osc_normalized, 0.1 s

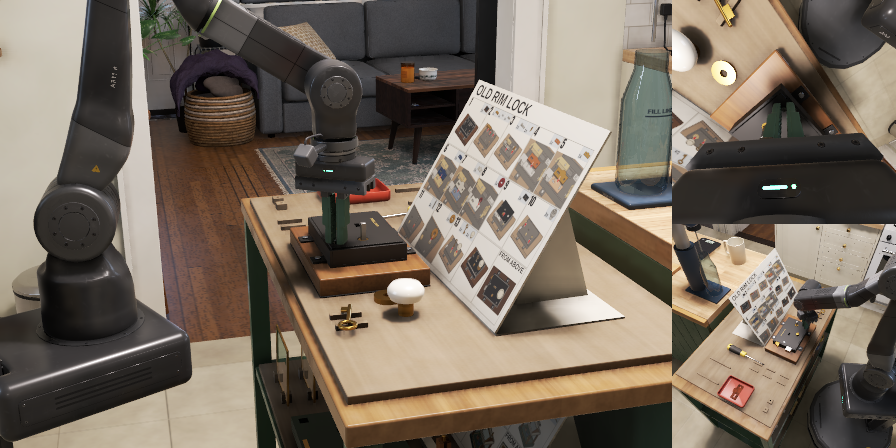R 366 -241 86, 0 0 -100, -50 87 0, 7. Base. Camera -429 -1302 542, 57 76 -31, 80 -61 -2

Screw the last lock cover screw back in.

[0.000, 0.000, 0.000, 0.005, 0.000, -0.304, 0.99, 0.000, 0.000, 0.000]
